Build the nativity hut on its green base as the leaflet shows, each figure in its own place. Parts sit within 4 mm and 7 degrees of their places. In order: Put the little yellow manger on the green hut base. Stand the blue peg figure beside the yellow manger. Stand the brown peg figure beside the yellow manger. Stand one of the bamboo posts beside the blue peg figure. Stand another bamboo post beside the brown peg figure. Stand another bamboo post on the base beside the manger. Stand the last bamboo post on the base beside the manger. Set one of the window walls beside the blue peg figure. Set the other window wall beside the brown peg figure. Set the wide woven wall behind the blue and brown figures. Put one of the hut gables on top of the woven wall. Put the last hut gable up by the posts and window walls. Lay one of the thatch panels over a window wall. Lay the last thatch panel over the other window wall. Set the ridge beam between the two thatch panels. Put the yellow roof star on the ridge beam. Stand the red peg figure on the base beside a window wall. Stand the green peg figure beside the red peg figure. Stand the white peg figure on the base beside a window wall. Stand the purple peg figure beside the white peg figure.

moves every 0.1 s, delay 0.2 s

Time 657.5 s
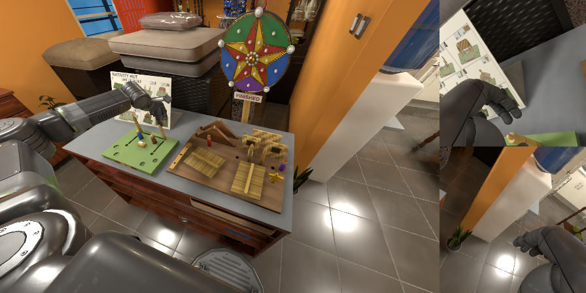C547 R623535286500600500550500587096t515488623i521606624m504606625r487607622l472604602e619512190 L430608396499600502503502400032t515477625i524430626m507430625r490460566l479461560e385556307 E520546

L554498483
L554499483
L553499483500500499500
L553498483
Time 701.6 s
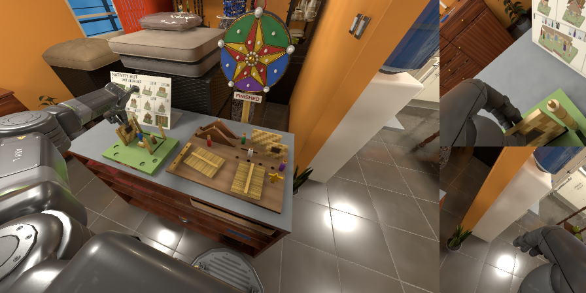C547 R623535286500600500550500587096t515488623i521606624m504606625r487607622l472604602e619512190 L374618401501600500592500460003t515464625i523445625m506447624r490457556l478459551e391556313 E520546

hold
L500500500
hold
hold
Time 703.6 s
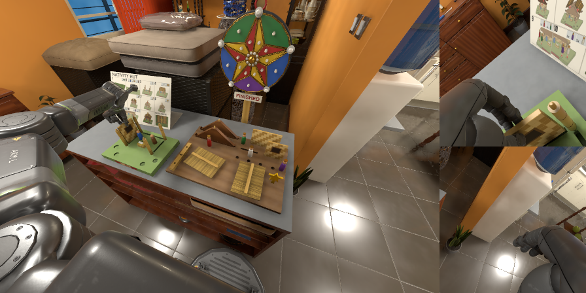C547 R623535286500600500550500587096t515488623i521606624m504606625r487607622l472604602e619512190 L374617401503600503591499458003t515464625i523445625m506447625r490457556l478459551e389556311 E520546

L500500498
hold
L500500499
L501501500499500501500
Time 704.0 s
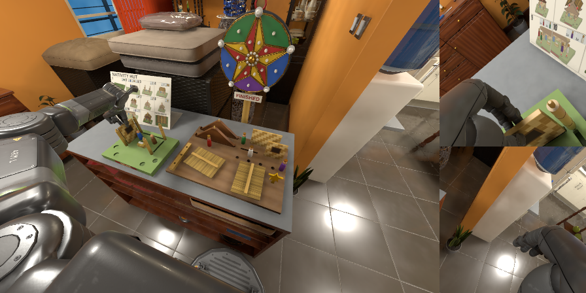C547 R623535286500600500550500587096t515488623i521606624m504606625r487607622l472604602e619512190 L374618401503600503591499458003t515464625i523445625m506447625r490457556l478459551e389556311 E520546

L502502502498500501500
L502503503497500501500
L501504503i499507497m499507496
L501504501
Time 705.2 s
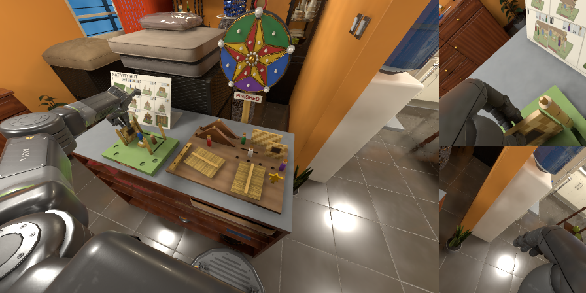C547 R623535286500600500550500587096t515488623i521606624m504606625r487607622l472604602e619512190 L374622402502600500591498458003t515464625i524445625m506446624r490457556l478459551e392558313 E520546

Lt500494498i499503499m500503499
Lt500501500i500499500m499500500
Lm500499500
L500499500t500501500i500498500m500498500
Lt500502500i500498500m500498500
Lt500504500i500496500m500496500
Lt500508500i500491500m500490500r500500503l500501502
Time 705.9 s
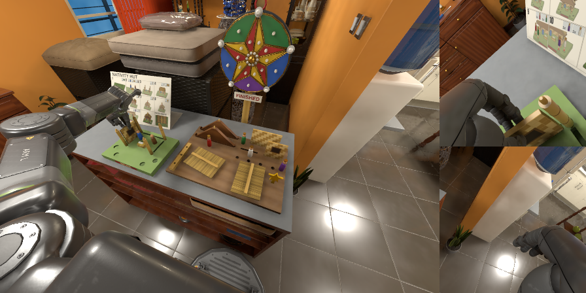C547 R623535286500600500550500587096t515488623i521606624m504606625r487607622l472604602e619512190 L374622402502600500591498458008t515467625i524443625m506444625r490457556l478459551e392558313 E520546

Li500491500m501490500r500501503l501502505
Lr500502507l500501504
Lt500501499r500501503
Lr500500502l500500502
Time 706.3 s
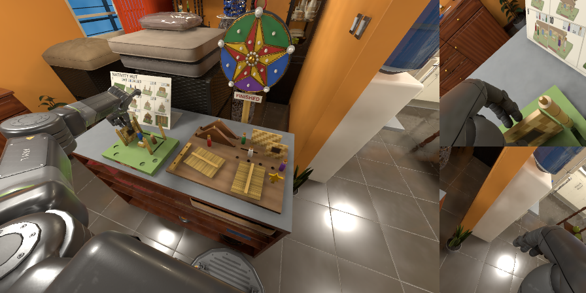C547 R623535286500600500550500587096t515488623i521606624m504606625r487607622l472604602e619512190 L374622402502600500591498458025t515474625i524434625m506434625r490459560l478460555e392558313 E520546

Lr500500502
L501493499l501500502
L502484499r500500502
L511472498500502500500r500500502l501500502
L524464496499506501500r500500502
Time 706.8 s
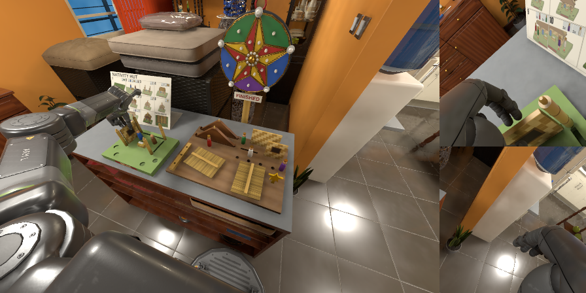C547 R623535286500600500550500587096t515488623i521606624m504606625r487607622l472604602e619512190 L374621402502600500591498458026t515474624i524433625m506433625r490459563l478460557e391557313 E520546

L539468493500509501500
L550481491500511500500r500501501l500501501
L556492490500513500500e496495496
L559497490500514500500e500495501
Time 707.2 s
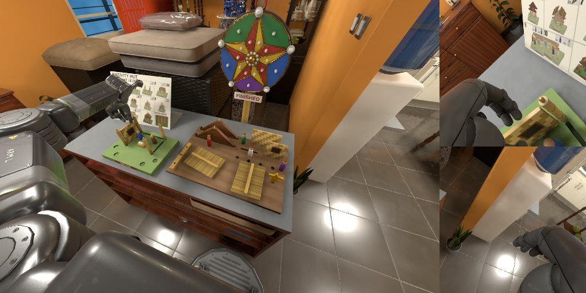C547 R623535286500600500550500587096t515488623i521606624m504606625r487607622l472604602e619512190 L385609400501600500587499450026t515474624i524433625m506433625r490459565l479460559e388554310 E520546

L559498490500514500500
L559499490500513500500
L559498490500513500500
L558499490500513500500
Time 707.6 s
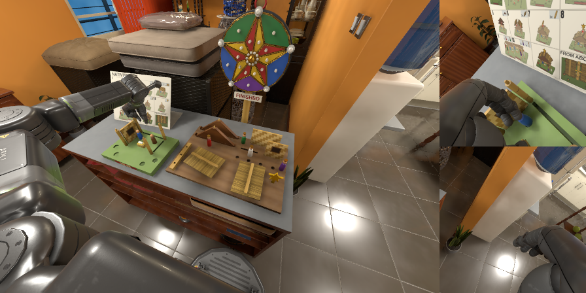C547 R623535286500600500550500587096t515488623i521606624m504606625r487607622l472604602e619512190 L409607396500600500576500435026t515474624i524433625m506433625r490460566l478461560e389552311 E520546

L558498490500514500500
L558498490500514500500e515497513
L559498490500513500500
L558498490500513500500
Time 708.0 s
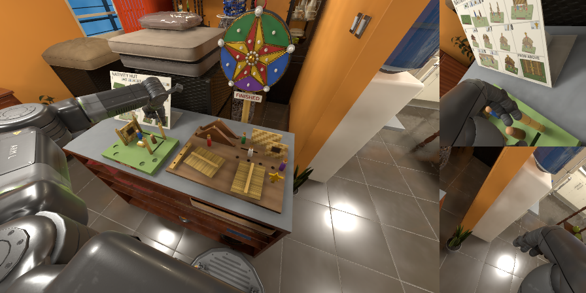C547 R623535286500600500550500587096t515488623i521606624m504606625r487607622l472604602e619512190 L433607392499600500562501421026t515474624i524433625m506433625r490460566l478461560e394552316 E520546

L558499490500513500500
L557498490500513500500
L557498489500513500500e527498516
L557498489500514500500e530497516
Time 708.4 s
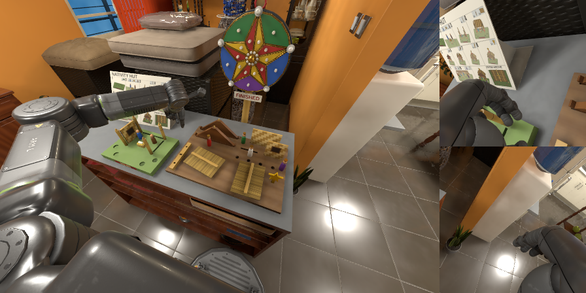C547 R623535286500600500550500587096t515488623i521606624m504606625r487607622l472604602e619512190 L457606388499600501546501411026t515474624i524433625m506433625r490460566l478461560e403552322 E520546

L558498490500514499500e531499515
L557500490500513500500e534502515
L557498490501513500500e534500513
L557498490501513500500e537499512
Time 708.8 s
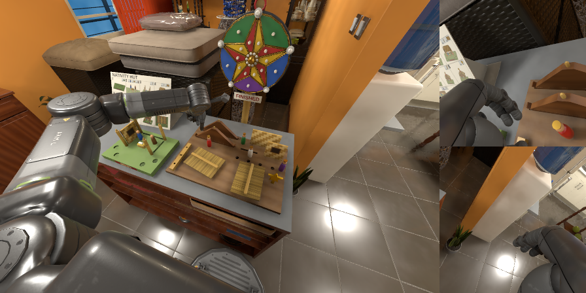C547 R623536286500600500550500587096t515488623i521606624m504606625r487607622l472604602e619512190 L480607383499600501528501404026t515474624i524433625m506433625r490460566l478461560e416553329 E520546

L557497490501514499500e537499510
L556499489500514499500e537501508
L557498489501514499500e541500507
L557498489501513500500
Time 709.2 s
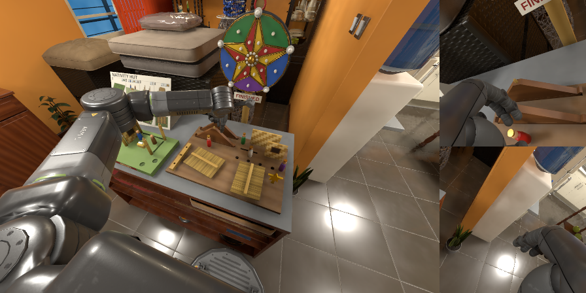C547 R623536286500600500550500587096t515488623i521606624m504606625r487607622l472604602e618512190 L504606379499600502509502400026t515474624i524433625m506433625r490460566l478461560e432553333 E520546

L557498489501513500500
L556497490500513499500
L556498490500513499500e544500498
L556498490501513499500e544499495
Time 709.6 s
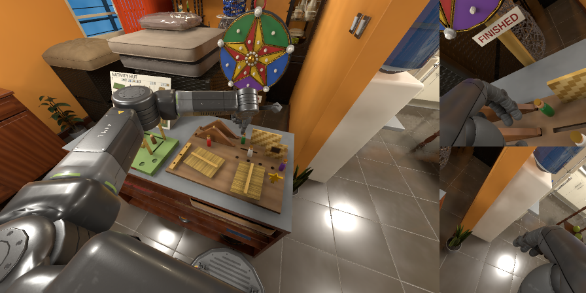C547 R623536286500600500550500587096t515488623i521606624m504606625r487607622l472604602e618512190 L528605375499600503490503400026t515474624i524433625m506433625r490460566l478461560e449553334 E520546

L555499489501513499500e545500493
L554500489501513499500
L546511490501512499500
L535522493501509499500
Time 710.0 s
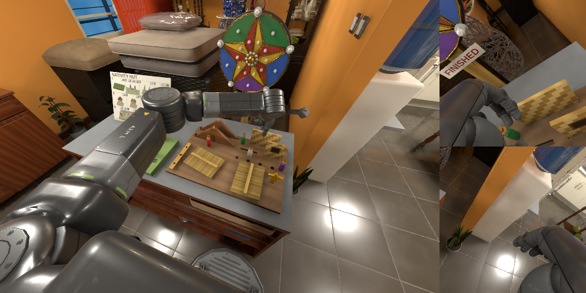C547 R623535286500600500550500587096t515488623i521606624m504606625r487607622l472604602e618512190 L551605371501600503472503404026t515474624i524433625m506433625r490460566l478461560e467553332 E520546

L519528496
L506525498
L499515500
L498506500
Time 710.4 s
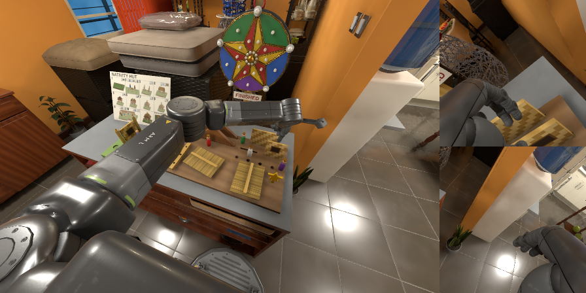C547 R623535286500600500550500587096t515488623i521606624m504606625r487607622l472604602e617511190 L564614369501600503462503407026t515474624i524433625m506433625r490460566l478461560e476559328 E520546

L499500499500501500500
hold
hold
L498507500
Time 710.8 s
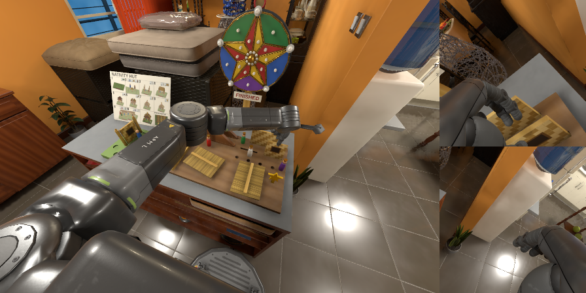C547 R623535286500600500550500587096t515488623i521606624m504606625r487607622l472604602e618511190 L564617368501600503462504408026t515474624i524433625m506433625r490460566l478461560e476560328 E520546

L498515500500499500500e502505497
L498519499
L499516499
L499512499
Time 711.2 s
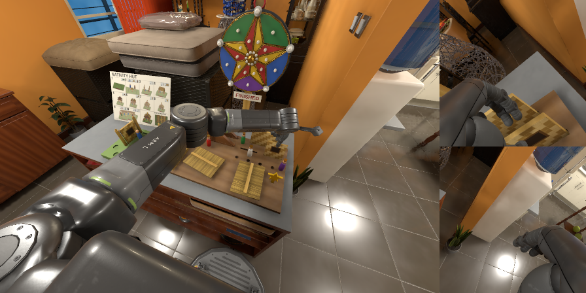C547 R623536286500600500550500587096t515488623i521606624m504606625r487607622l472604602e618512190 L564621369501600503462503407026t515474624i524433625m506433625r490460566l478461560e477562328 E520546

hold
hold
hold
hold
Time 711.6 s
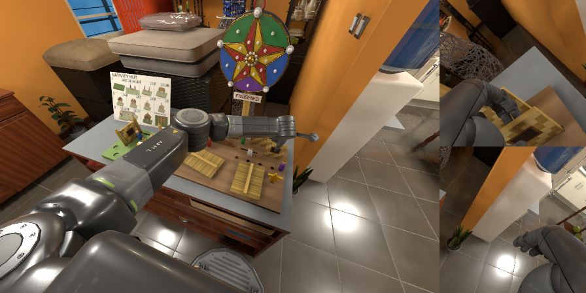C547 R623536286500600500550500587096t515488623i521606624m504606625r487607622l472604602e618512190 L564626368501600503462503407026t515474624i524433625m506433625r490460566l478461560e477565327 E520546

L498498500
L497498499
L497498499
hold
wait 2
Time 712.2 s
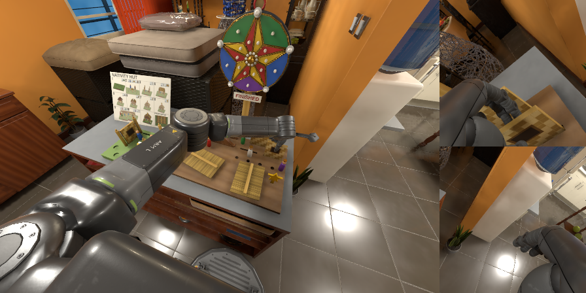C547 R623536286500600500550500587096t515488623i521606624m504606625r487607622l472604602e618512190 L564625368501600503462503407026t515474624i524433625m506433625r490460566l478461560e477564327 E520546

Lt500496500i500505500m500504500
hold
Li500505500m500504500
Lt500497500i500505500m500504500
Lt500497500i500505500m500504500
Lt500497500i500505500m500505500
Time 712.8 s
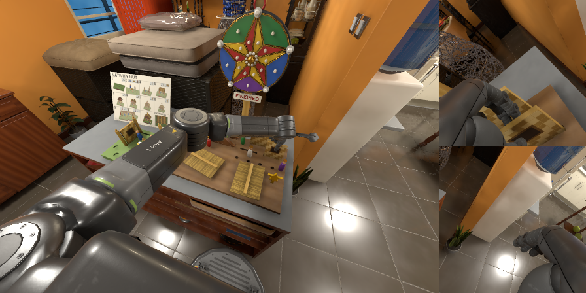C547 R623536286500600500550500587096t515488623i521606624m504606625r487607622l472604602e618512190 L564625368501600503462503407017t515470624i524438625m506437625r490460566l478461560e477564327 E520546

Lt500497500i500505500m500505500
Lt500497500i500505500m500505500
Lt500497500i500506500m500505500
Lt500501500i500501499m500505500
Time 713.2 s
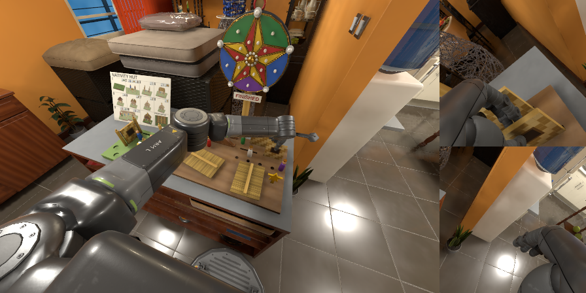C547 R623536286500600500550500587096t515488623i521606624m504606625r487607622l472604602e618512190 L564625368501600503462503407008t515467624i524445626m506443625r490460566l478461560e477564327 E520546

Lt500497500i499503499m500501500
Lt501490497i498504498m499502498r500500498l501499498
Lt502484495i498507498m499504497r500500497
Lt502483495i498508497m499506497r500500497l501500497
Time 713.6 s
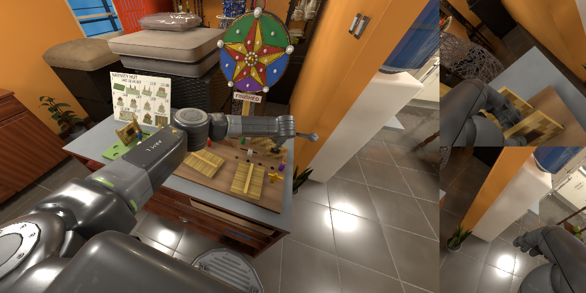C547 R623536286500600500550500587096t515488623i521606624m504606625r487607622l472604602e618512190 L564625368501600503462503407005t515467625i524447626m507446626r490460566l478461560e477564327 E520546

L498496500t502484495i498509497m500507497r500500497l501500497
L498490500r500500497
L498480500r500500497l500500498
L498469499r500500497l500500498
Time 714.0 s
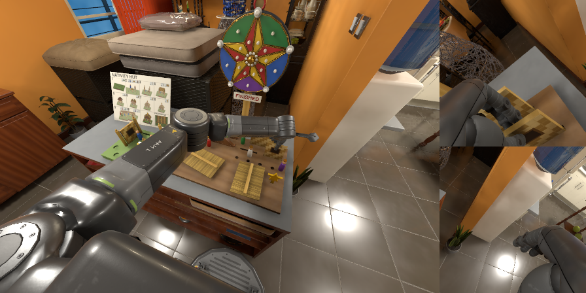C547 R623536286500600500550500587096t515488623i521606624m504606625r487607622l472604602e618512190 L564625368501600503462503407003t515465624i524447626m506446625r490460562l479461556e476564328 E520546

L493461500500498500500
L485453501500496500500m499507496r500499497l500499498e489473507
L474453503500492500500e481472508
L463459504500489500500e474477509
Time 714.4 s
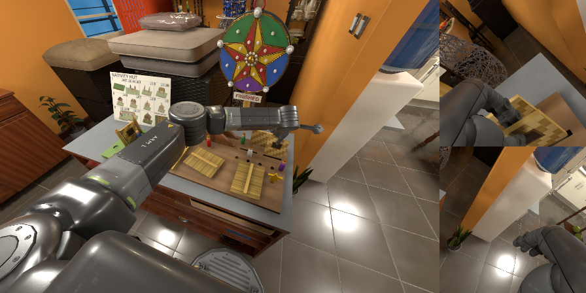C547 R623536286500600500550500587096t515488623i521606624m504606625r487607622l472604602e618512190 L562612369501600504464504407003t515465624i524447626m507446625r490460559l479461554e473556330 E520546

L453470505500486500500r500499499l500499499e466482508
L447482505499485500500e464489508
L445487506499484500500e464492506
L443494506499483501500t501485495r499499499l500499499e462496504
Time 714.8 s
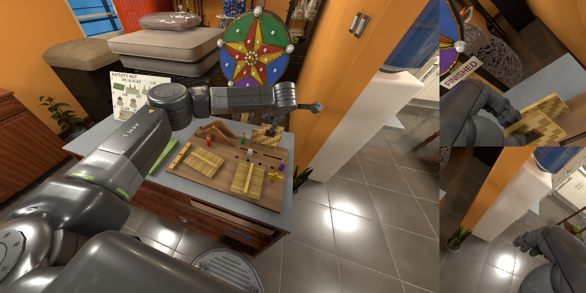C547 R623536286500600500550500587096t515488623i521606624m504606625r487607622l472604602e618512190 L547597371501600504480504402003t515465624i524447626m506446625r490459557l478459552e459548333 E520546

L443490506500483501500e463494502
L443495505500483501500e462496500
L444494506500483500500
L444494507499483500500
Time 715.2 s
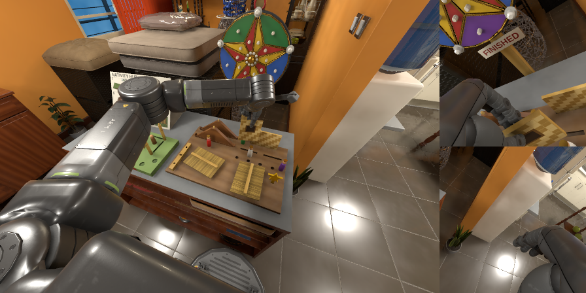C547 R623536286500600500550500587096t515488623i521606624m504606625r487607622l472604602e618512190 L524594373499600504503504400003t515465624i524447626m506446625r490458556l478458551e444546334 E520546

L443494506499483501500
L443494506499484501500e465498494
L444493506500484500500e465496492
L443493506500483500500e467497491
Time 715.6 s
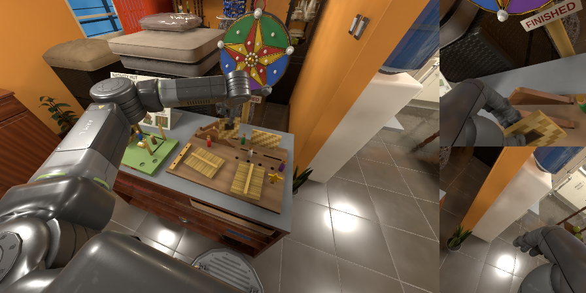C547 R623536286500600500550500587096t515488623i521606624m504606625r487607622l472604602e619513190 L501592376499600503527503404003t514465624i524447626m506446625r490458556l478458551e429546333 E520546

L444492506500483500500e469497490
L443494506499483501500e468499488
L444494506500484501500e471499488
L444493506500483500500e471499487
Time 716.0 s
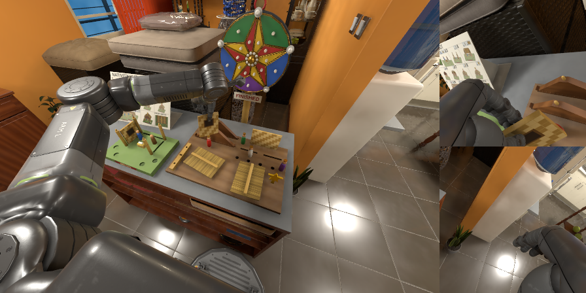C547 R623535286500600500550500587096t515488623i521606624m504606625r487607622l472604602e619512190 L478589378498600503549503413003t514465624i524447626m506446625r490458556l478458551e415545328 E520546

L443494506500483500500e472500486
L443493507500483500500e474500485
L445493507500484501500e477501486
L445494506500484501500e479501486
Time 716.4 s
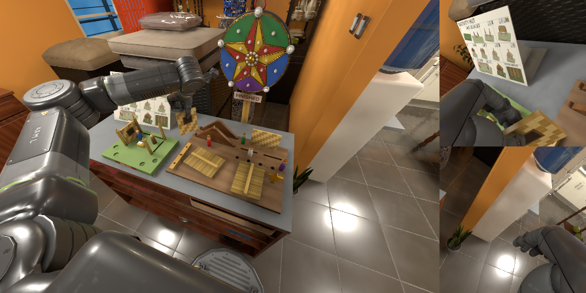C547 R623536286500600500550500587096t515488623i521606624m504606625r487607622l472604602e619512190 L456587381498600502568503427003t514465624i524447626m506446625r490458556l478458551e403545322 E520546

L445494506500484500500e481499486
L444493506500483500500
L446496506500483500500
L449500506500485501500
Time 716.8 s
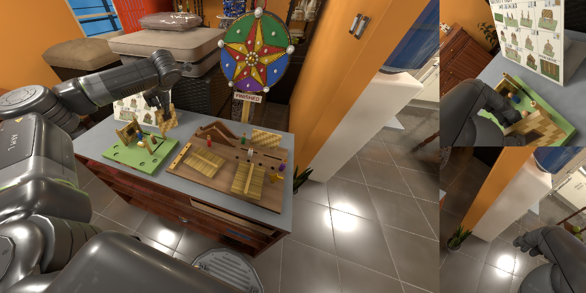C547 R623536286500600500550500587096t515488623i521606624m504606625r487607622l472604602e619512190 L433584383497600501583503444003t514465624i524447626m506446625r490458556l478458551e395545316 E520546

L460506504500488501500
L478513502
L494514501500498500500
L500508500
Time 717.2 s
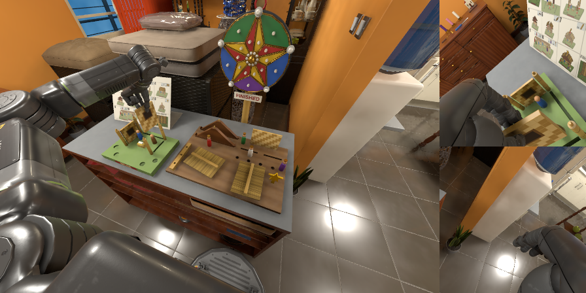C547 R623535286500600500550500587096t515488623i521606624m504606625r487607622l472604602e619512190 L414585385497600500592503462003t514465624i524447626m506446625r490458556l478458551e391547313 E520546

hold
hold
hold
hold
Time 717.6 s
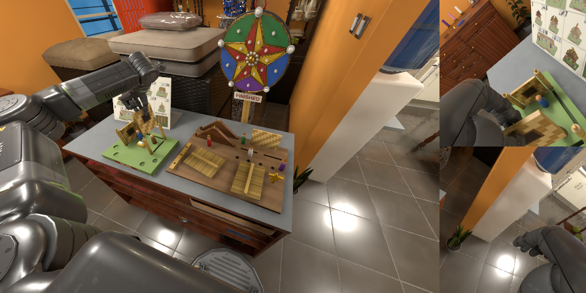C547 R623535286500600500550500587096t515488623i521606624m504606625r487607622l472604602e619512190 L414589386497600500593503462003t514465624i524447626m506446625r490458556l478458551e391547313 E520546

hold
L501499500
L502499500
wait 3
L499501501502498500500
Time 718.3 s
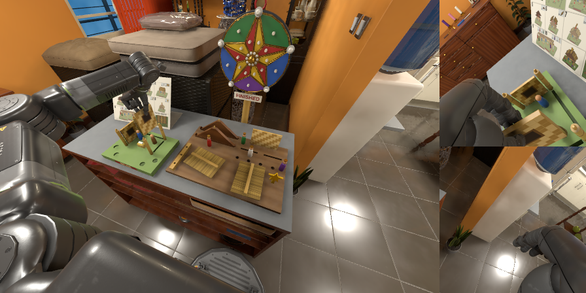C547 R623535286500600500550500587096t515488623i521606624m504606625r487607622l472604602e619512190 L414589386497600500593503462003t514465624i524447626m506446625r490458556l478458551e391547313 E520546

L497504502503496499500
L497516502502496499500
L498529501501498499500e499505500
L499539500501499500500
L500541500
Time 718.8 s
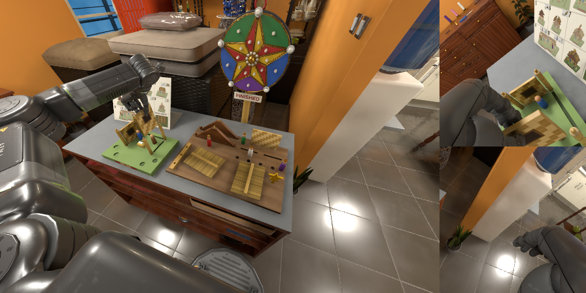C547 R623535286500600500550500587096t515488623i521606624m504606625r487607622l472604602e619512190 L413593387498600503594503466003t514465624i524447626m506446625r490458556l478458551e391549313 E520546

L500541499
L500539499
L500531499
L500521500
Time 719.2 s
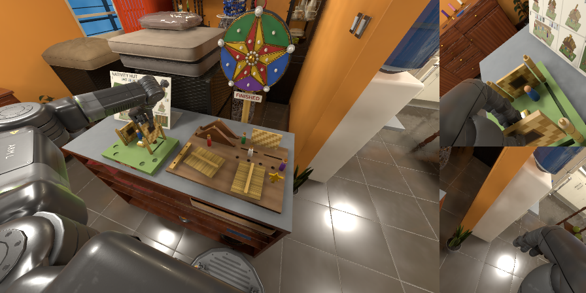C547 R623535286500600500550500587096t515488623i521606624m504606625r487607622l472604602e619512190 L413610386498600504594503467003t514465624i524447626m506446625r490458556l478458551e391554313 E520546

L500510500
hold
hold
hold
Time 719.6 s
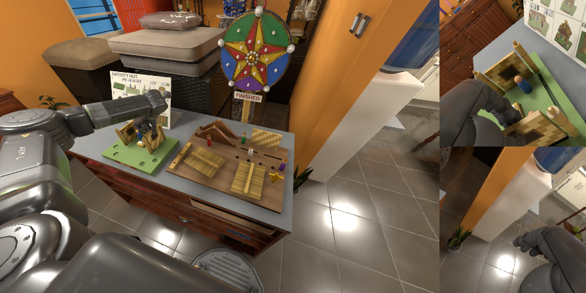C547 R623535286500600500550500587096t515488623i521606624m504606625r487607622l472604602e619512190 L413618386498600504594503467003t514465624i524447626m506446625r490458556l478458551e392556313 E520546

L502498501498500500500
L503498501496501501500
L503499501
L501501500499500501500
Lm499506497r500499500
